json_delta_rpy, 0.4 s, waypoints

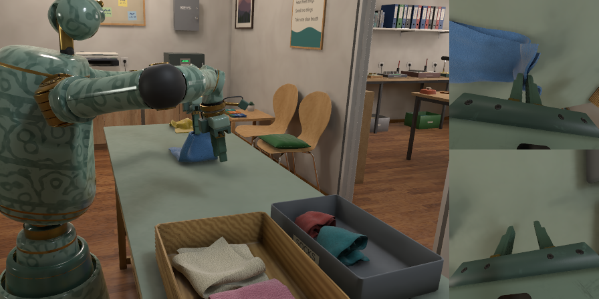R 495 -236 142, 17 3 -98, 2 -100 -2, 41. L 530 148 117, -1 -33 -95, -3 -94 33, 8. Base. Camera 148 -1268 469, 32 91 -28, 95 -32 2

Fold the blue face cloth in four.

{"right": {"position": {"x": 0.0, "y": -0.7, "z": 0.7}, "rotation": {"roll": -0.2, "pitch": 0.0, "yaw": 0.1}}, "left": {"position": {"x": 0.2, "y": 31.6, "z": -10.0}, "rotation": {"roll": -6.1, "pitch": 0.4, "yaw": 0.4}, "grip": 0.06}, "base": {"forward": 0.0, "left": -0.1, "turn_left": 0.0}}
